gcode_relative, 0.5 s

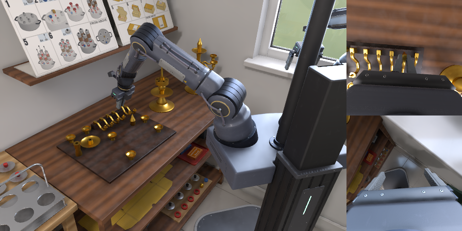R 307 -271 304, 25 -5 -97, -17 -99 0, 110. L 525 537 72, 27 20 -94, 62 -79 1, 11. Base. Camera -704 604 799, 81 -23 -54, -25 -97 3

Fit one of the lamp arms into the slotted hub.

T2 G91 G1 X-24.3 Y-67.5 Z55.5 A-1.1 B1.4 C-5.2 S0.0
